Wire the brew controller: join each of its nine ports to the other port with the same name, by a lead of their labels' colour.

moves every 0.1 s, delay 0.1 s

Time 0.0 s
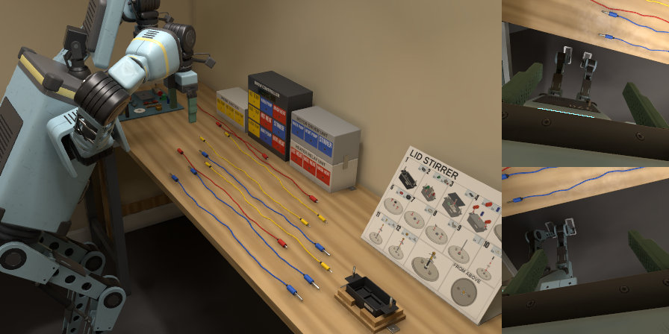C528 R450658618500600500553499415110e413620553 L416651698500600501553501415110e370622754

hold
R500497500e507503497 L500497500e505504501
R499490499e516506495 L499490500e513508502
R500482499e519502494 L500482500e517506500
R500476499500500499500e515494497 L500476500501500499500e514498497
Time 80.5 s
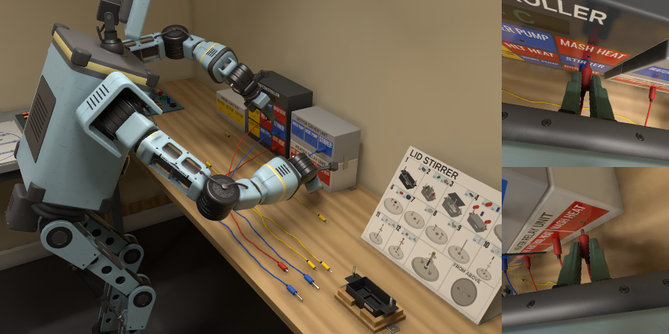C528 R549735662527561575539564434012e476697571 L516704720551581530551500414012e430643752

R490500481500504500500 L499500486500504500500 B506489522
R491500482500504500500 L499500487500504500500 B506489520
R491500484500504500500 L499500487500504500500 B506490519
R492501485500503500500 L499500488500503500500 B505491517
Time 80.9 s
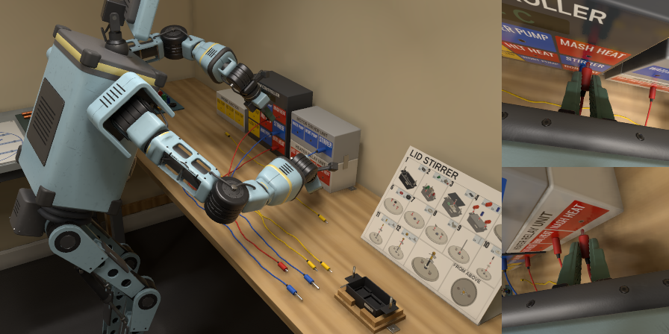C528 R549735662527560575539564434012e482694565 L516704720551581530551500414012e429643751

R494500487500503500500 L499500490500503500500 B504492515
R495499490 L499500493 B503494511
R496500493500501500500 L500500496500501500500 B503496508
R498500497500501500500 L500500498
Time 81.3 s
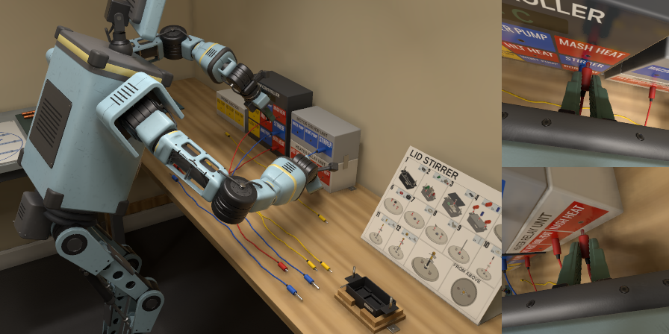C528 R550735662527560575540564434012e487692561 L516704720551581530551500414012e428643750

hold
R499500500
hold
hold
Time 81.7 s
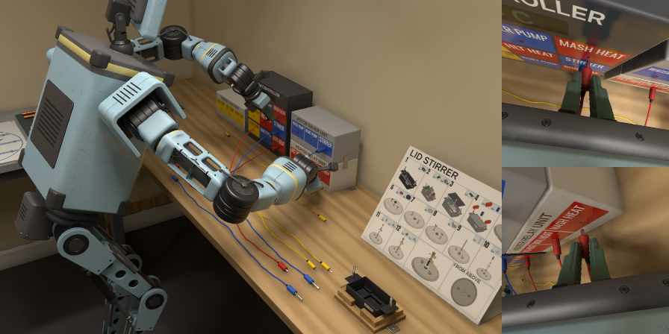C528 R550735662527560575539564434012e487691561 L516704720550581530552500414012e429643750

hold
R502500501 L501500501
R505500502500499501500 L501500502
R506500503 L502500503
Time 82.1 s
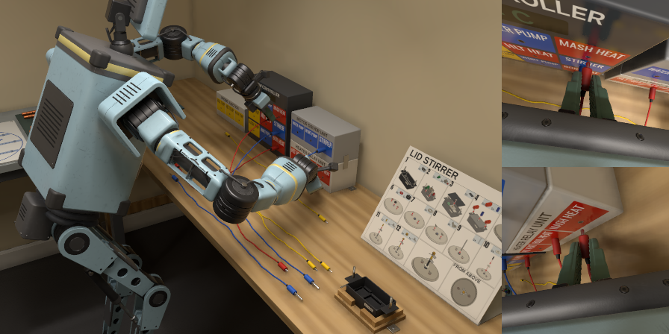C528 R550735662527560575539564434012e488691561 L516704720550581531552500414012e429643750

R506500503 L504500503
R506500503 L505500503
R505500503 L505500502
L503500502500500499500
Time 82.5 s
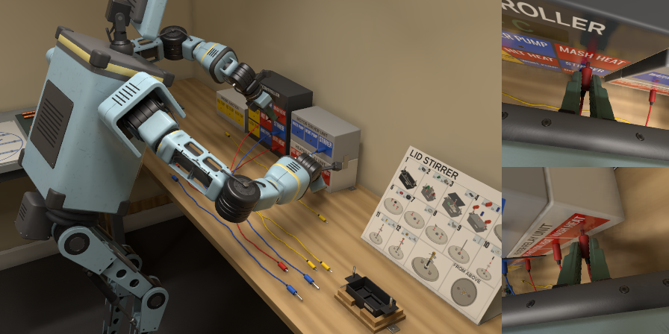C528 R552735663525561575539565435012e489692564 L517704722550581530552500414012e429643750

hold
hold
hold
R506500503 L505500503
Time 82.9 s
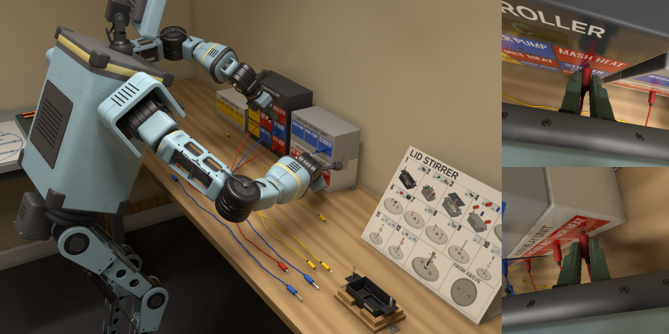C528 R552735664525561575539565435012e489693564 L518704722551581530552500414012e429644750

R510500505 L509500506
R512500506 L511500508
R513500507 L512500509
R511500505 L510500507
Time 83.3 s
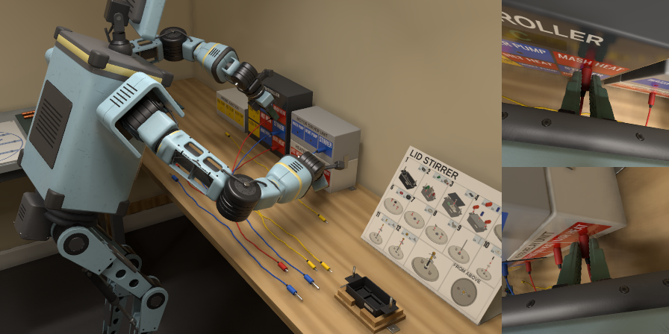C528 R554735664524561575539565435012e490693567 L519704723550581530552500414012e429644749

R511500505
L510500507
hold
hold
R505500502 L504500503
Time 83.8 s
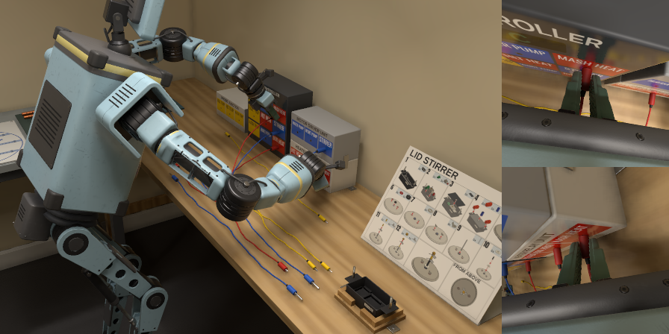C528 R554735664524562575539564434012e490694567 L519704723549582530551500414012e430645749

R499500499 L499500500
R498500498 L498499499
hold
hold
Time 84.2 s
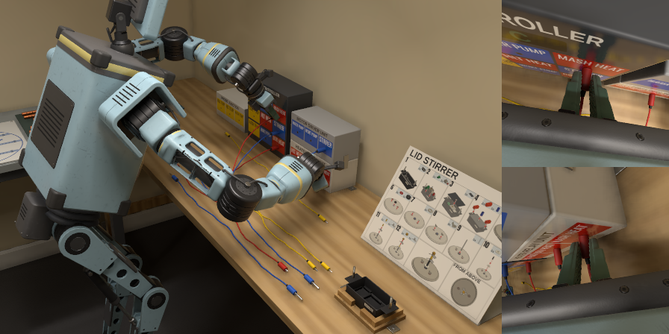C528 R554735664525561575539565435012e489693565 L519704723551581530551500414012e429644750

R499499499500500500514 L499499500500500500513
hold
hold
hold
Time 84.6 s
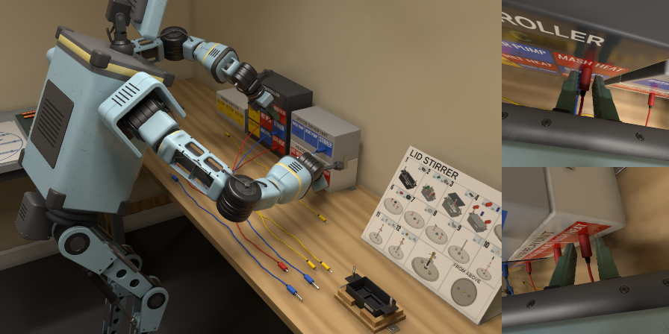C528 R554735664526560575539565435026e489693565 L519704723551581530551500414026e429644750

R500500499 L500500500
R498494492 L500498500
R495486483 L499496499
R492478473 L496493497
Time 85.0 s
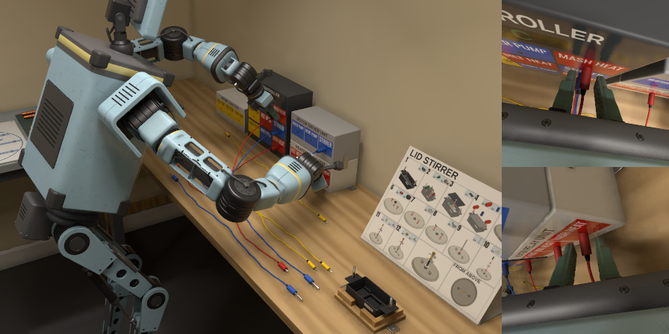C528 R553734663526560575539565435026e489692564 L519704723551581530551500414025e429644750

R489473466 L495492496
R487470462 L494491497
R486469461499501500500 L494491497
R489474467497505499500 L495492497
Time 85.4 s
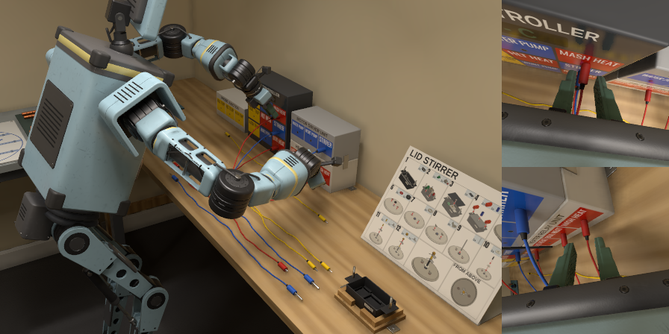C528 R549723649526560575539565435026e484679550 L517700721551581530551500414025e428641751

R491480475495509498500 L496494498
R493486481493513497500 L496495499
R495489485491515496500 L496495499500499500500
R498492486491515497500 L492495502500496500500
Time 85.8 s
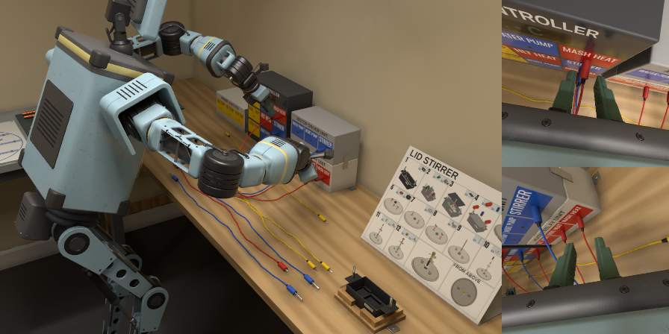C528 R545713637537565567532558426026e479659540 L515698720551581530551500414025e427639751

R502493486491516497500 L487495507500494500500
R506495486490517498500 L483499513500490500500
R509497486490517498500 L481504519500485500500
R511500487490516499500 L480508523500482500500
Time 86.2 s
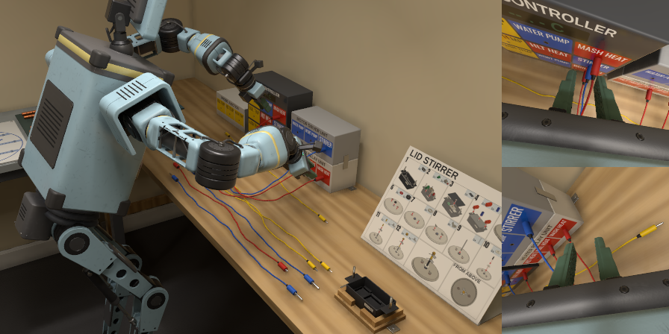C528 R545710631554571546516546412026e478656540 L510696723548580535559499420025e425637754

R512502488490516500500 L480509525501481500500
R512503489490516500500 L480511526501481500500
R512503490491516500500 L481511525500481500500
R512504491491515501500 L482512525500481500500
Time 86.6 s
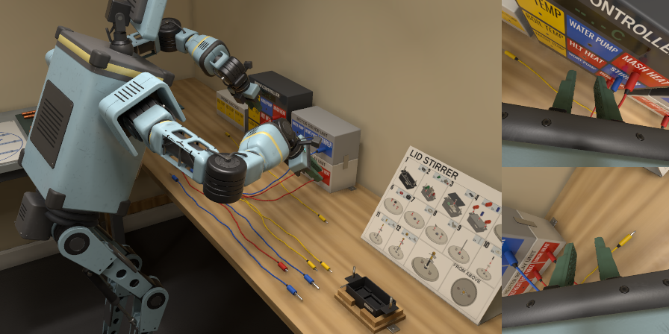C528 R550710626563575521494532405026e482668544 L501700734537580547579499439025e423638757

R512504491490515502500 L482512525501481501500
R512504492490515503500 L482512526501481501500
R512505492491515503500 L483512526501481500500
R512505492491515503500 L483513526500481500500
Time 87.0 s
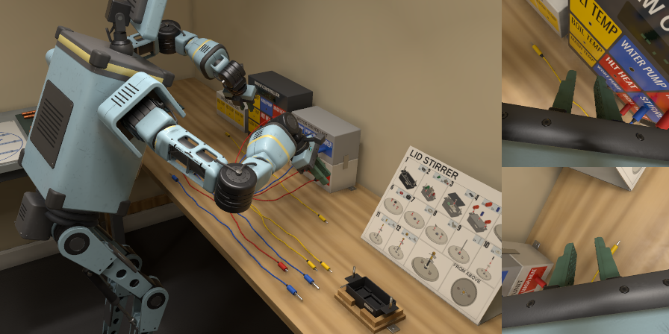C528 R555712622563578496472519406026e488679555 L493705745522580556593500464025e422641760

R512504493491515503500 L483513525500481500500
R512504494492514504500e514504525 L483513525501481500500
R512505493494512504500e513497520 L482514526501482501500
R512505493496508502500e509493511 L483514526500486500500
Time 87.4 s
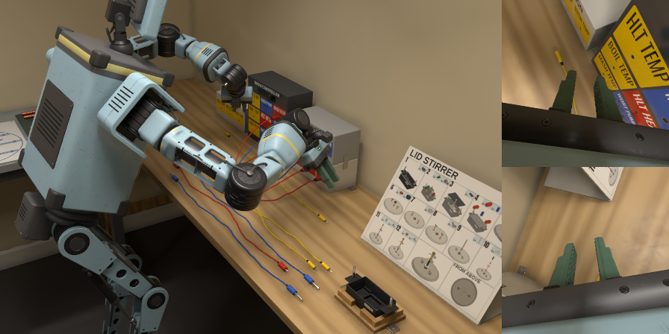C528 R560714619555579473451505413026e494684567 L486710756505579561600500492025e420645763

R511505494498504501500e505491504 L484513524500491500500
R507502496e503493501 L490508515500496500500
hold
L500500499
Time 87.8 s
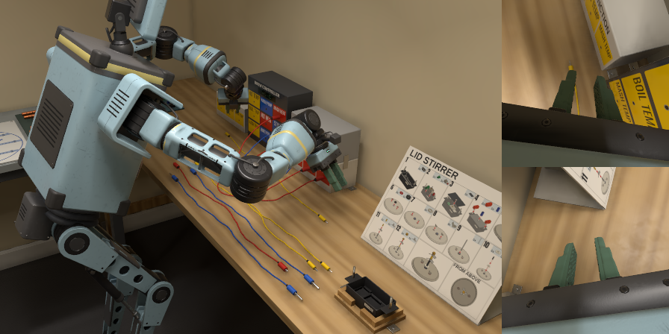C528 R565715616551579466444500417026e497681570 L479715766496579561600500507025e417648767

hold
L500500500
B498505498
B494513495
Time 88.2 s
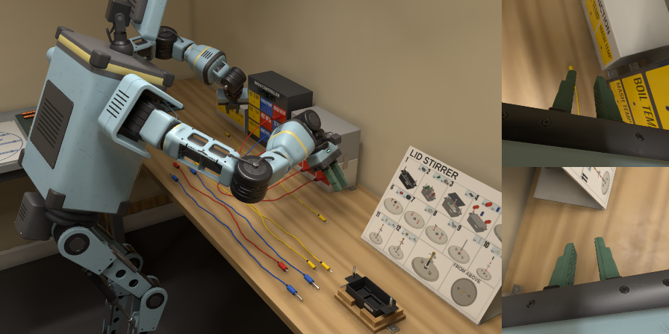C528 R565715616551579466444500417026e497681569 L479715765496579561600500507025e417648767

B489520491
B487525489
B487526489
B489523491
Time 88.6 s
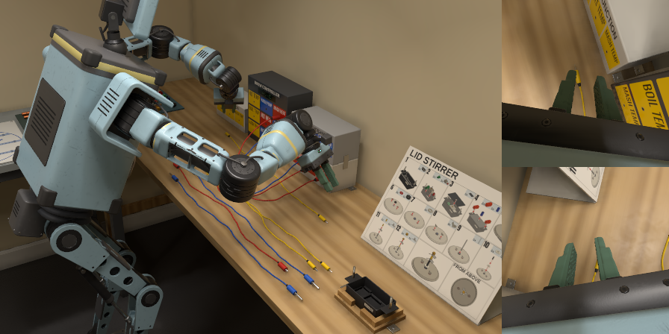C528 R557715616550579465442501418026e488681571 L474715767497579561600500504025e412648771

B493515494
hold
hold
R503503499500501500500 L503501499500499500500 B500500500
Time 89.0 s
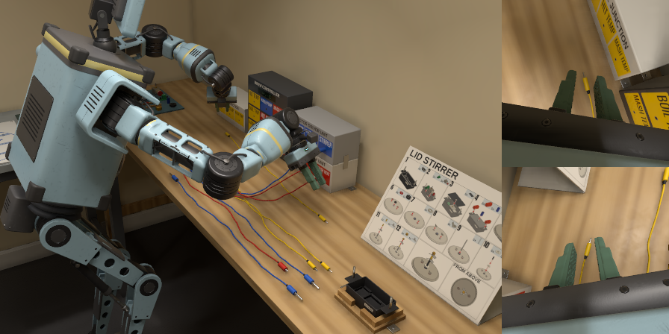C528 R549715617550579464441501419026e480681573 L470715770499579561600500502025e408648774

R502508500500505500500e503500506 L503507501500496500500
R502513502500510500500e506500511 L503514503500492500500
R505517502500514501500e508500517 L506518502500488500500
R506519501500516501500e509500520 L508518500500486501500
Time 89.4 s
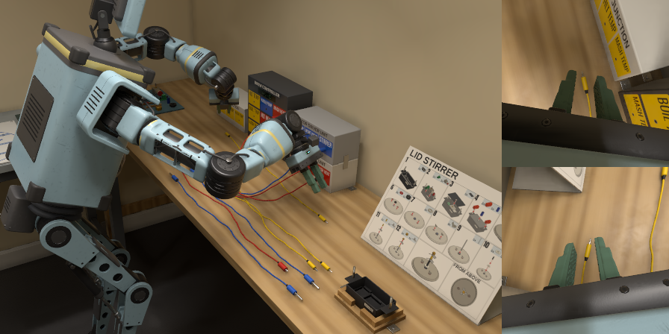C528 R550718617547579460435501424026e481681575 L471718770495579561600500509025e410650772

R505518501500516500500e509500520 L507517501500485501500
R503518501500516500500e509500521 L504518502500485500500
R503517501500517500500e508500522 L504518502500486500500
R503517501500516501500e507499522 L504517501501487500500
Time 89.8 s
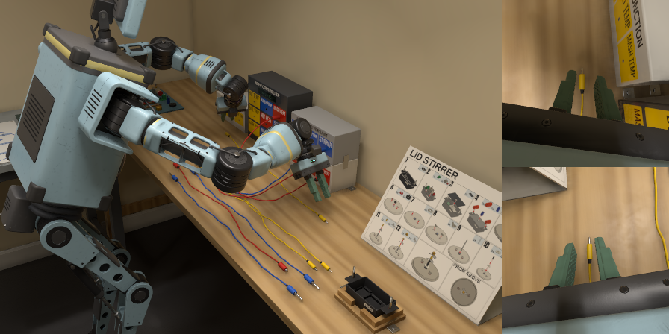C528 R552727617536579450418500442026e485681584 L474726770481579558595501530025e415658764

R502519501500512501500e506499518 L503518500500490500500
R502516500500507500500e504498511 L502516500500493500500
R500510500500503500500e502499505 L500510500
hold
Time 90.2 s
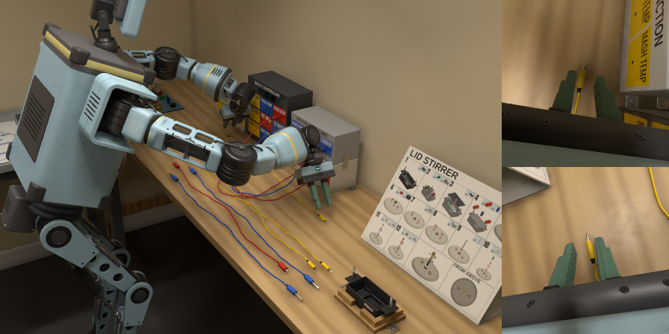C528 R553734617525579444409499458026e487681592 L475734771472579555589501545025e419665757

hold
hold
hold
R499507500500498499496 L499508501500500499496
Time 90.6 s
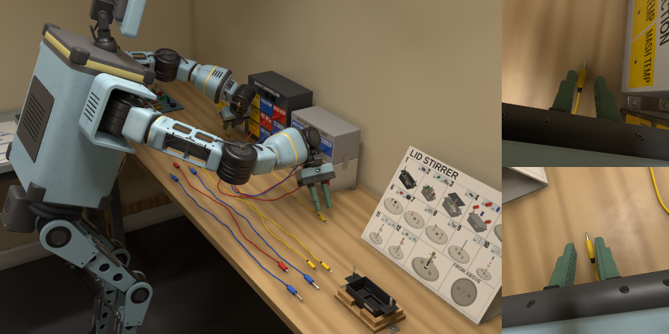C528 R553735617525579444409500459026e487681592 L475734771472579555589500545025e419666756

R498514500500496499500 L497515502500501499500
R498517500 L497517502
R499514500500498500500 L499513502
R500511500 L500511501
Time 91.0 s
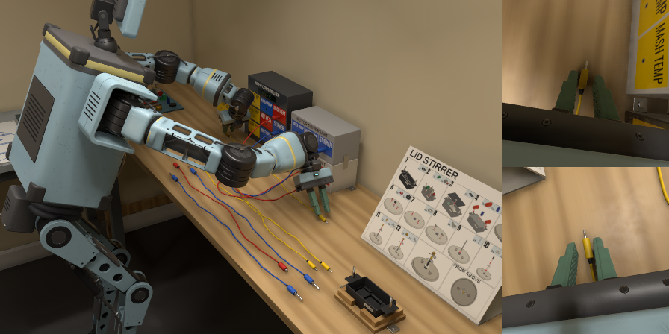C528 R552740617528579445410500456022e487682591 L474739771473579555589500545021e419668757

R500507500 L500507500
hold
R500501500 L500501500
R500500500500500500478 L500500500500500500478
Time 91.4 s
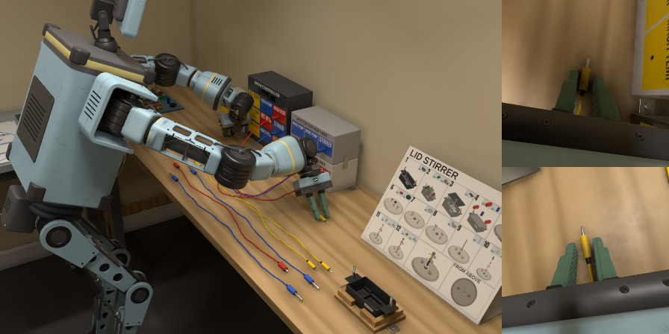C528 R552743617528579445411500455022e486684591 L474742772473579555590500545021e419670756

hold
R500500500
hold
hold
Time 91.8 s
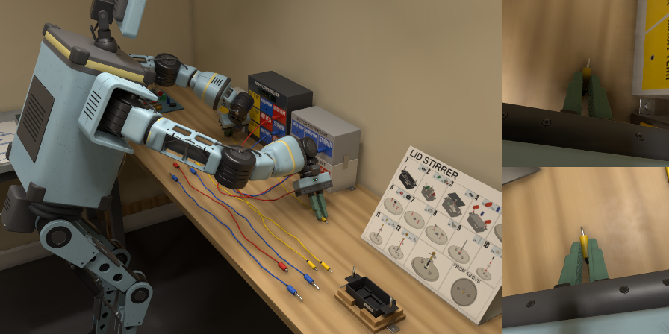C528 R552743617528579445411500455009e486684591 L474742772473579555590500545009e419670756

hold
R499489500500499500500 L500491498
R497477501500498500500 L498481494499501500500
R493466501501496501500 L491475488498504499500
R489461500502494501500 L483474483498506499500
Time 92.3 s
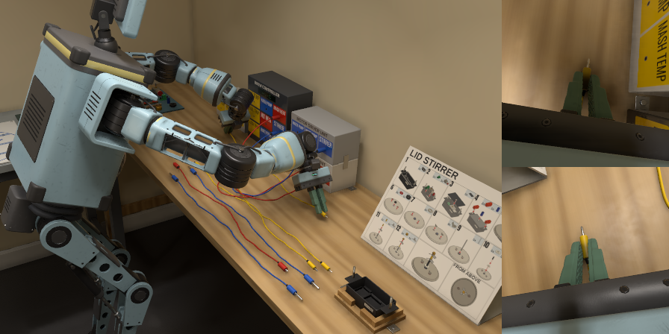C528 R551737618529579446412500452009e486682589 L474737770474579555590500543009e418667758

R488460498503493501500 L477467481497507499500
R486465496503492502500 L473462479496507499500
R480473492504489504500 L469464477494509498500e479467527
R473480488506487506500 L464472475492510498500e477467525
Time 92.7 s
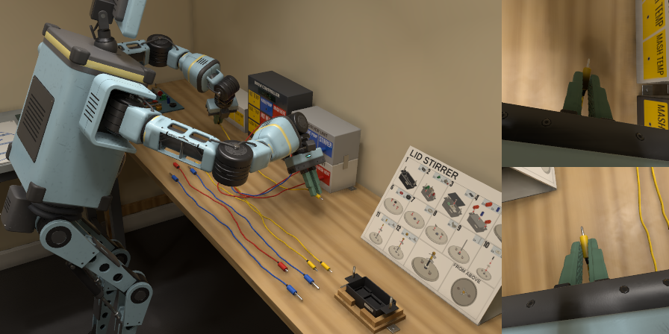C528 R546721617533582454418501442009e485675580 L463723761482583553594499533009e411656770

R467487483508486507500 L462481475490511498500e475475524
R464493481509485508500 L462489475489511498500e475488523
R464496481508485509500 L464493475488511499500
R463497481507485510500 L464496475488511499500
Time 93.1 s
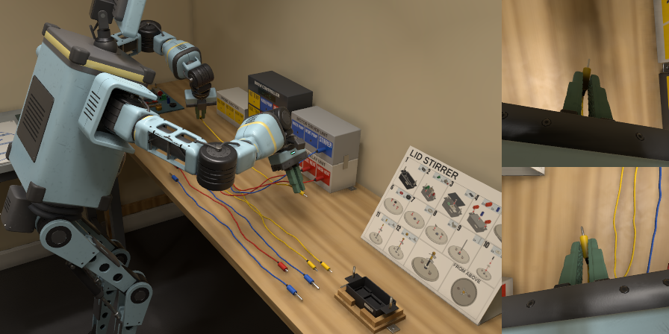C528 R531715609533590471433500426009e476668561 L447716750494590543599499516009e401645780

R463496482507485510500 L466496476488512499500
R463496482507485511500 L466496476488512500500
R464493483506485511500 L468493477488512501500
R466489484506485511500 L470488478488512501500
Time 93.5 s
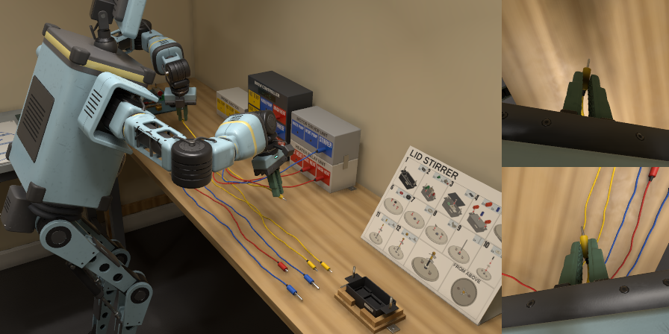C528 R515713602523596486451500413009e462658546 L432713740501596526600500499009e391646788

R470479489505485510500 L476478480490512501500e483491509
R476469497503486508500 L482469487492512501500e484483505
R482468516501489503500 L488468505496511501500
R486472534499492499500 L492471526501508501500
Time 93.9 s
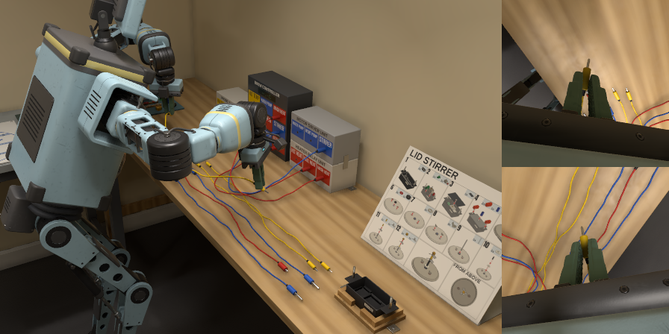C528 R503703599513599496471500404009e451649539 L423703733503599513598499481009e383642792

R487478546498494497500 L493478539504506500500
R488482550499495496500 L492483544505505499500
R487486551499496495500 L490486545506504498500
R487488551499496494500e544520545 L490488546506503498500e459500510
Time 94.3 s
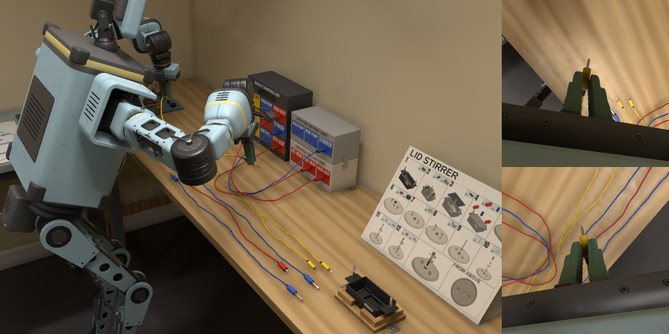C528 R498694619518598496479500402009e464656547 L419694750505598518596500472009e368639798

R487490552499496494500e541512550 L490489547506503498500e457501506
R487491552499497495500e537499552 L490490547506503499500
R486492552499497495500e532488554 L491491546506503498500
R486492552499496494500e527480555 L491493544506504498500
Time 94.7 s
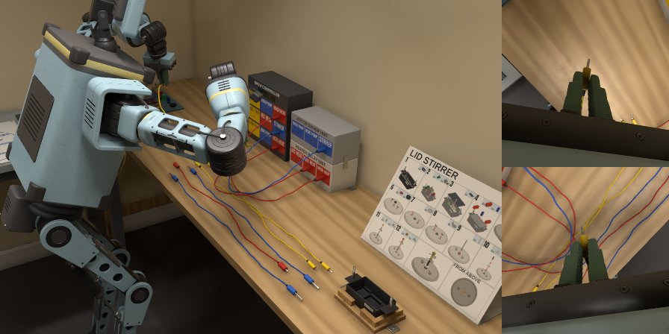C528 R492689642527596495484500401009e482661568 L415689770509596526595500467009e349640801

R486492553500496494500e522474554 L493492541506504497500
R487493553501496495500e516471552 L496493538505504497500
R487494553501495495500e510466550 L499493533505505497500
R486494553502494494500e503463552 L501493528505506496500
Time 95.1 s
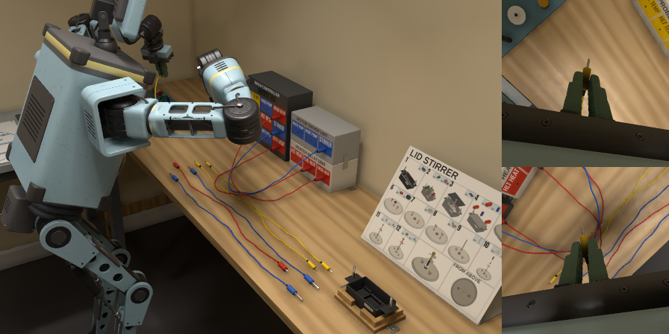C528 R486686665535594497491500400009e492650592 L412686788514594532592499461009e335644801

R486495553502493494500e498461550 L505495521504506496500
R486496554503492495500e494467548 L509496515504507495500
R486498554504491496500 L515497506503509495500
R486499555505489496500 L521498496502510494500
